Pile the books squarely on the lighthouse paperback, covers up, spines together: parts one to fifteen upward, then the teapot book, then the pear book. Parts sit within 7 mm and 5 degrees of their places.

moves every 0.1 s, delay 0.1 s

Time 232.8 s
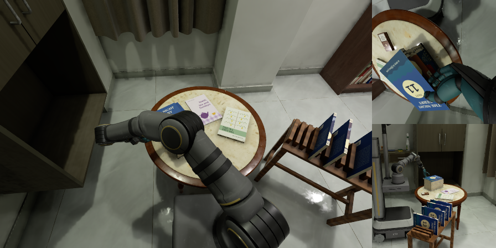C553 R471654359576507565495600495022t513522604i520557605m505556605e500586310

R504500503
R504500502
R504500502
R504499502
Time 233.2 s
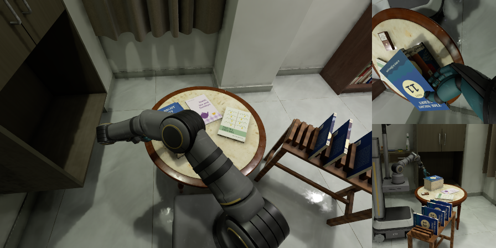C553 R472654360576507565495600495022t513522604i520557605m505556605e500586310

R504499503
R504499503
R505500503
R505500502
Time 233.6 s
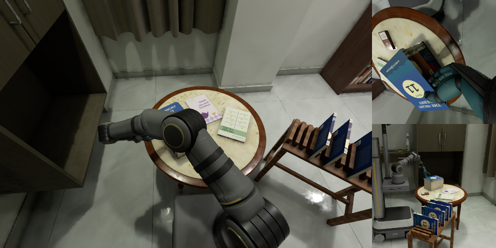C553 R473654361576507565495600495022t513522604i520557605m505556605e501585311

R504499502
R504499503
R504499503
hold
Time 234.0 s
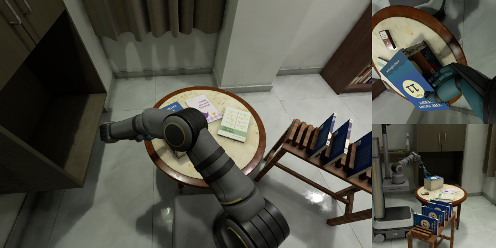C553 R474654362576507565495600495022t513522604i520557605m505556605e502585311

hold
hold
R494496494t500502500i500498500m500499500
R489488490t500504500
R489468489t500501500
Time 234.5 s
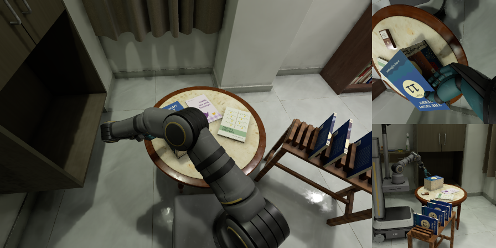C553 R474653361576507565495600495021t513523604i520556605m505556605e501584310

R498451495498502501500t500504499i500497499m500498499
R518451504492506502500t500499500i500499500m500499500
R538463513484511504500i500501500
R553481518479515506500e538486517
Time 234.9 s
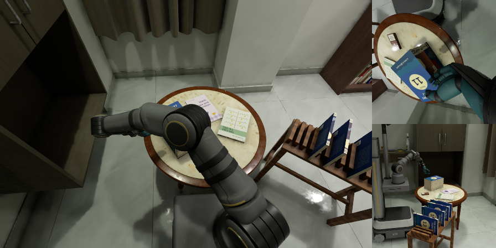C553 R475639360578511562493599491017t513525604i520554605m505555605e507576309

R557494519477517508500i500501500e540494520
R558502517478517509500
R557506515479517511500
R555506513480517513500
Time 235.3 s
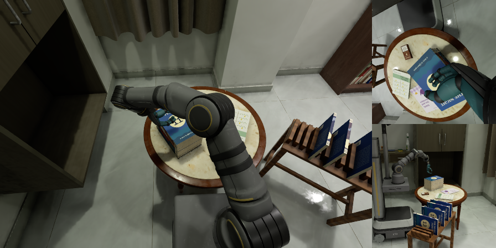C553 R492638365585530543482594470019t513524604i520555605m505555605e517575314

R553507511481516515500
R551506509483516517500
R550506507485516519500
R548505506487516520500
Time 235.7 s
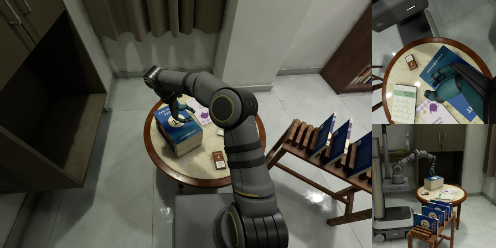C553 R512641368583554515457578455019t513524604i520555605m505555605e534575319

R547505506489515521500
R545504505492515521500
R545503505494515522500e546505497
R544502505496516523500
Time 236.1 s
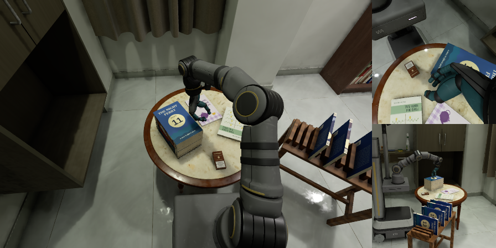C553 R525643369570571495435561455019t513524604i520555605m505555605e545575319

R544501506498516523500
R544500506500516523500
R545499506503516523500
R545498506505516522500
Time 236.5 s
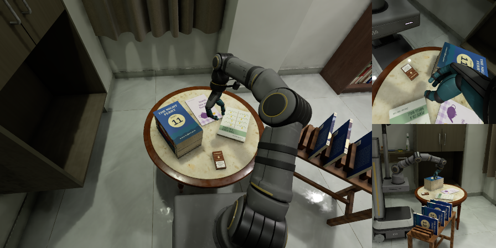C553 R541644370543588481412536470019t513524604i520555605m505555605e563577316

R547498506507516522500
R548498506509516521500
R550498505511517520500
R551498505513518519500
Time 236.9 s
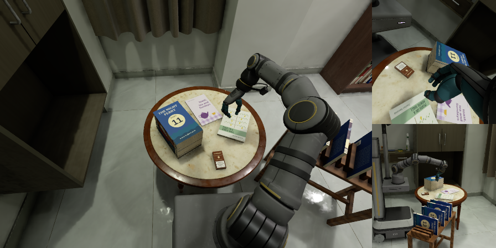C553 R554644372518597482402516488019t513524604i520555605m505555605e574579311

R551499504514518517500
R544499503513515514500
R534499502510511510500
R520499502506506506500
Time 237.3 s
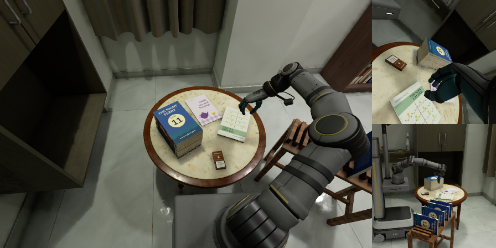C553 R571644374493600498401494510019t513524604i520555605m505555605e587582300

hold
hold
R500500500
hold
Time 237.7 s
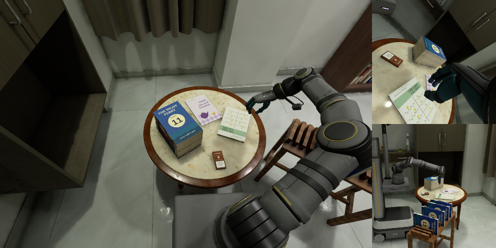C553 R575643375490599502402489514019t513524604i520555605m505555605e588583299

hold
B502495492
B505485478
B508474462
B511465448
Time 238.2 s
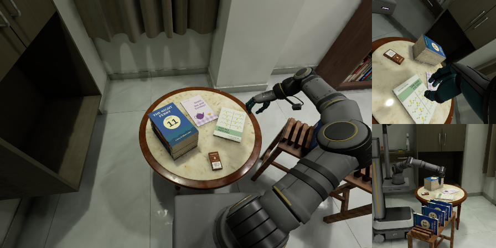C553 R575643375490599502401490514019t513524604i520555605m505555605e588583299

B513458437
B514453429
B515450426
B514450426
